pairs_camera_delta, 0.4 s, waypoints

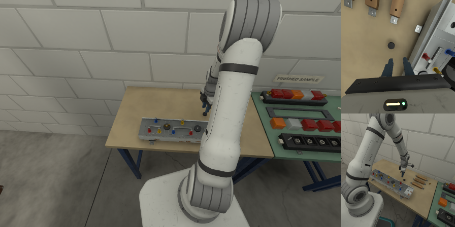R 203 -30 842, 0 63 78, 33 74 -59, 27. Base. Head -15 52. Camera 747, 0 -62 -78

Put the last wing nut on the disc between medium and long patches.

position x=+135 y=-34 z=+57 rotation rx=+0.7 ry=-8.9 rz=-11.1 | base forward=+0 left=+0 turn_left=+0.0 | head pan=+0.1 tilt=+0.0
